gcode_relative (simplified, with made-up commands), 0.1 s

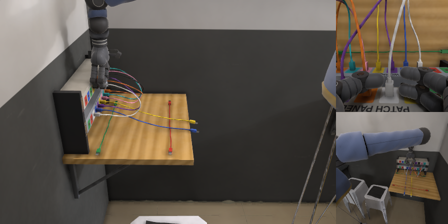R 879 -583 1061, 4 -5 -100, 8 100 -4, 23, tips 0 -24 159, 15 22 160, -15 22 160. Base. Camera 593 594 1557, 0 -88 -47, -100 -1 1

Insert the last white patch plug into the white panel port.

G91 G1 X-3.5 Y-0.8 Z9.1 A0.0 B0.0 C0.9 S23.6
